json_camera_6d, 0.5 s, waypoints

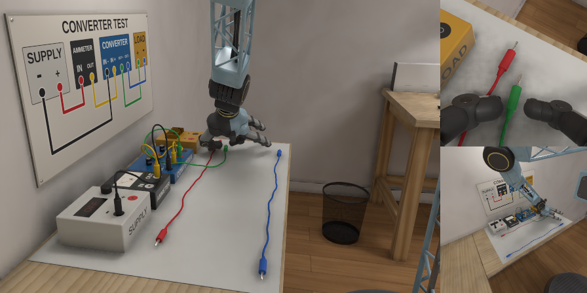R 17 -5 1126, -2 51 86, 97 -19 14, 21, tips 0 -23 158, 30 124 157, 0 21 160, -30 124 157. Camera 408, 0 -94 -35
{"arm": {"position": [0.017, -0.005, 1.126], "rotation": [-0.234, -0.837, 0.494, 0.972, -0.189, 0.140], "gripper": 0.021, "thumb": [0.000, -0.023, 0.158], "index": [0.030, 0.124, 0.157], "middle": [0.000, 0.021, 0.160], "ring": [-0.030, 0.124, 0.157]}}

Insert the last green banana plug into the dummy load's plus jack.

{"arm": {"position": [0.017, 0.007, 1.131], "rotation": [-0.230, -0.838, 0.496, 0.973, -0.186, 0.137], "gripper": 0.021, "thumb": [0.000, -0.024, 0.158], "index": [0.030, 0.124, 0.157], "middle": [0.000, 0.022, 0.160], "ring": [-0.030, 0.124, 0.157]}}
